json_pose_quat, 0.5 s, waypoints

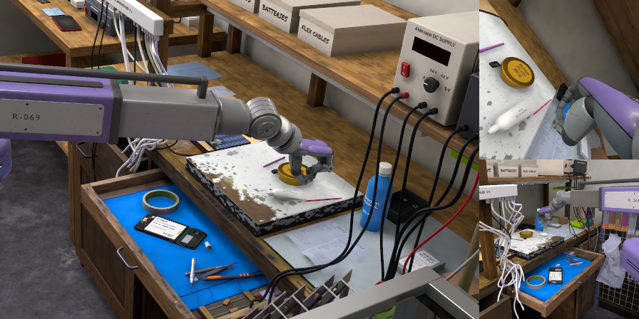R 732 400 194, 30 0 -95, 61 77 20, 0, tips 18 41 103, 20 52 102, 6 33 79, -8 29 71, -17 31 64. Camera 773 -900 934, -14 87 -48, 97 21 10
{"arm": {"position": [0.732, 0.400, 0.194], "rotation": [0.144, 0.337, 0.929, 0.054], "gripper": 0.000, "thumb": [0.018, 0.041, 0.103], "index": [0.020, 0.052, 0.102], "middle": [0.006, 0.033, 0.079], "ring": [-0.008, 0.029, 0.071], "little": [-0.017, 0.031, 0.064]}}

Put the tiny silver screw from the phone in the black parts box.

{"arm": {"position": [0.793, 0.418, 0.208], "rotation": [0.167, 0.428, 0.881, 0.110], "thumb": [0.018, 0.042, 0.103], "index": [0.020, 0.051, 0.101], "ring": [-0.008, 0.029, 0.070]}}
